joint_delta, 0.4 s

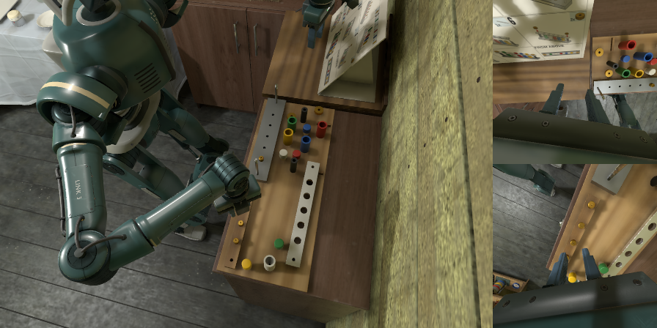R joints 80 64 -86 117 -96 88 -74, 397 -272 122, -1 0 -100, 80 60 0, 28. L joints 98 49 -88 89 -85 97 -156, 506 267 231, 0 -1 -100, -29 -96 1, 42. Torso joints 395. Base. Camera 543 -555 917, -18 46 -87, 97 24 -7

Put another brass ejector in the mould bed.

R456568463457464423398500 L500500500499500500500500 B500500500
